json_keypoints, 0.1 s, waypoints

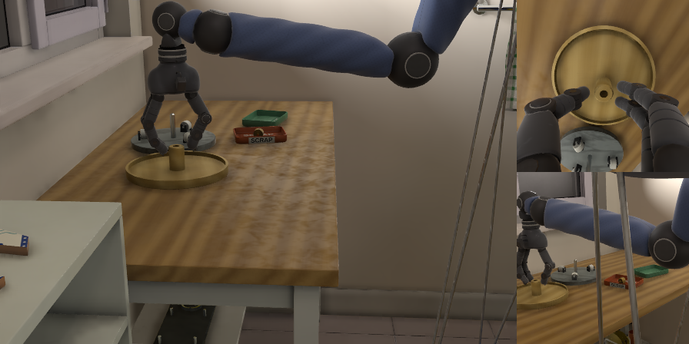R 784 64 851, 0 0 -100, 80 60 0, 45, tips 0 -34 176, 15 33 178, -15 33 178. Base. Camera 68 1378 1255, 35 -88 -30, -93 -37 -1
{"arm": {"points": [784.7, 63.2, 971.4, 758.4, 44.3, 851.4, 810.6, 83.0, 851.4], "thumb": [0.0, -34.3, 176.4], "index": [15.2, 33.0, 178.2], "middle": [-15.2, 33.1, 178.0]}, "base": [0.0, 0.0, 0.000]}

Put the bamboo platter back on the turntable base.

{"arm": {"points": [785.1, 63.0, 953.1, 768.2, 51.3, 833.0, 802.1, 76.2, 833.2], "thumb": [0.0, -22.9, 176.4], "index": [15.2, 21.7, 178.2], "middle": [-15.2, 21.6, 178.0]}, "base": [-0.6, 0.6, 0.000]}
